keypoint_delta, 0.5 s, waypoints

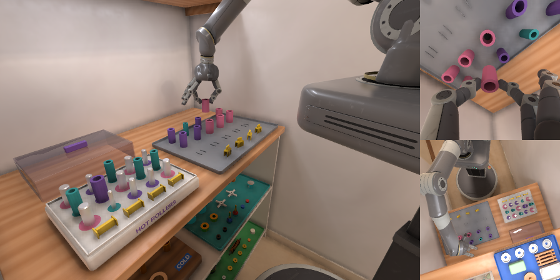R -27 244 981, -7 98 18, -99 -4 -14, 31, tips 0 -29 176, 30 106 171, 0 25 178, -30 105 172. Base. Camera 392, -1 43 90, 100 2 0

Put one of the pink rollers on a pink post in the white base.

R443491386486500498515502502t500514495i500494503m500478492r500491504 B500500500
